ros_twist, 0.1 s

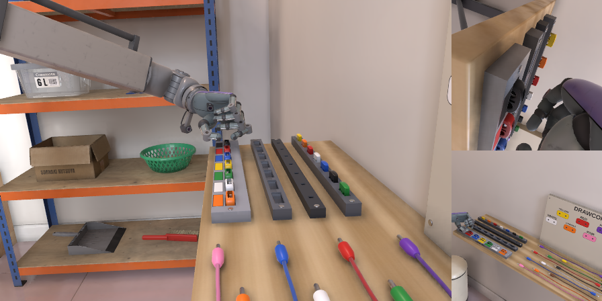R 588 411 43, 21 -90 -38, 97 22 0, 3, tips 18 32 104, 18 64 105, 6 37 87, -9 31 78, -18 32 71. Base. Camera 740 -242 212, -22 94 -28, 98 21 -5

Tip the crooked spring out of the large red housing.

twist: {linear: {x: 0.000, y: 0.000, z: 0.000}, angular: {x: 0.00, y: 0.00, z: 0.00}}
gripper: {position: 0.004}
thumb: {thumb_x: 0.000, thumb_y: 0.000, thumb_z: 0.000}
index: {index_x: 0.000, index_y: 0.000, index_z: 0.000}
middle: {middle_x: 0.000, middle_y: 0.000, middle_z: 0.000}
ring: {ring_x: 0.000, ring_y: 0.000, ring_z: 0.000}
little: {little_x: 0.000, little_y: 0.000, little_z: 0.000}
cmd_vel: {linear: {x: 0.000, y: 0.000}, angular: {z: 0.00}}
